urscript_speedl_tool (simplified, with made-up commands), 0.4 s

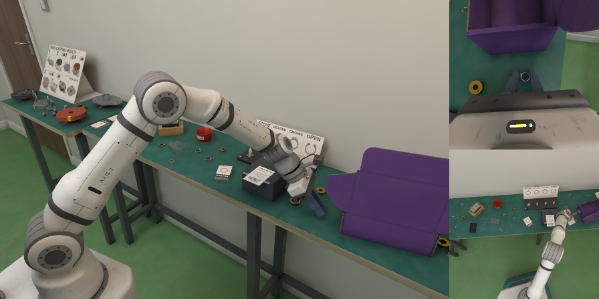R 260 617 712, 57 78 -25, -40 0 -92, 23. Base. Camera 1442, -2 50 87, 100 3 0

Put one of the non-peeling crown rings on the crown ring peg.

speedl(in_tool([0.034, -0.078, -0.123, -0.06, 0.24, 0.08]), a=5)
rq_move(205)
set_base([0.000, 0.000, 0.000])
